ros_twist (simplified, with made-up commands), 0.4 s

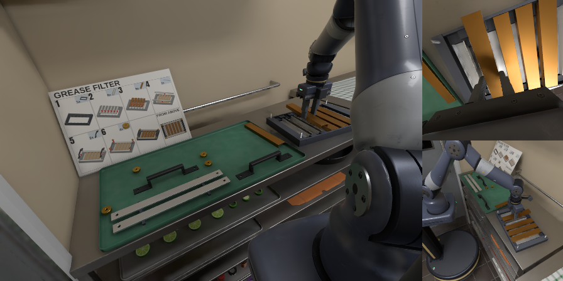R 570 -213 69, 5 2 -100, 15 -99 -1, 31. Base. Camera -65 244 417, 85 -9 -52, -17 -98 -10

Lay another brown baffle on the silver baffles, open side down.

twist: {linear: {x: 0.001, y: -0.020, z: -0.023}, angular: {x: 0.00, y: 0.00, z: 0.02}}
gripper: {position: 0.019}
cmd_vel: {linear: {x: 0.000, y: 0.000}, angular: {z: 0.000}}
